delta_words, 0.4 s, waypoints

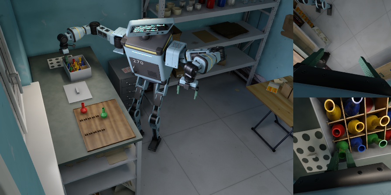R -683 1270 2043, 0 100 0, 47 0 -88, 22. L 308 1114 1389, 0 100 0, 90 0 -43, 110. Base. Camera 1376, 2 64 77, 100 -3 0

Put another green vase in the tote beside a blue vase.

R down 17 tipaway 0 close 22 L right 0 B500500500
